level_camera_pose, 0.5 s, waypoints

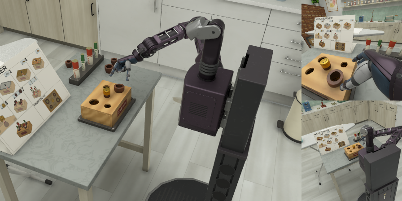R -103 865 1244, -24 73 -64, -93 1 37, 49, tips 12 -2 105, 12 83 106, 5 36 56, -9 34 49, -19 34 45. Base. Camera 996, 3 63 78, 100 -5 0
R474716561476573436407501537049t500500500i500500500m500500500r500500500l500500500 B500500500

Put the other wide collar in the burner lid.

R467715597452578460436500577050t500498499m500500506r500499505l500499504
